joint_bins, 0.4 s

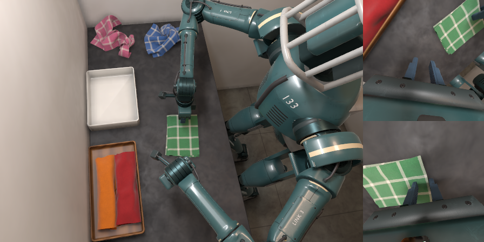R joints 77 39 -102 115 72 -72 85, 368 -113 14, 1 8 -100, -10 -99 -8, 29. L joints 89 45 -96 106 -84 75 -1, 434 145 111, -6 -20 -98, -86 -49 15, 30. Torso joints 323. Camera 511 372 1063, -12 -40 -91, -99 15 6

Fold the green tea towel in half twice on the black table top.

131 116 126 123 130 115 134 60 128 128 128 128 128 128 128 70 128
